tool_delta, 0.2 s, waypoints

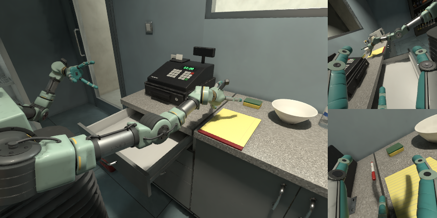R 317 389 826, 68 34 65, 19 77 -61, 142, tips 0 -82 147, 71 41 147, -71 41 147. L -418 275 879, 88 7 -46, -46 -5 -89, 142, tips 0 82 147, 71 -41 147, -71 -41 147. Camera 1372, -1 48 88, 100 3 0

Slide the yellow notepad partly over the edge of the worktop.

R500499500t500500500i500500500m500500500 L500500500500500500500
